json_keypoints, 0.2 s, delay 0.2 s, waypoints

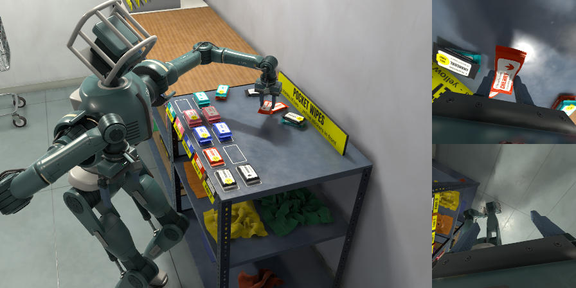R 278 -333 249, -1 0 -100, -9 -100 0, 110. L 409 567 80, 0 15 -99, -100 -3 -1, 41. Base. Camera 892 -1054 1065, -34 74 -58, 91 42 1
{"right": {"points": [279.4, -333.0, 369.4, 284.6, -268.2, 249.4, 272.3, -397.6, 249.5]}, "left": {"points": [409.0, 549.4, 199.1, 378.7, 565.9, 80.2, 439.9, 567.6, 80.6]}, "base": [0.0, 0.0, 0.000]}

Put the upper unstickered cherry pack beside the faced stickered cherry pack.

{"right": {"points": [279.3, -332.9, 370.1, 284.6, -268.2, 250.0, 272.5, -397.7, 250.1]}, "left": {"points": [401.2, 428.7, 198.2, 367.0, 433.9, 79.4, 424.5, 453.9, 79.3]}, "base": [-0.1, 0.3, -0.001]}
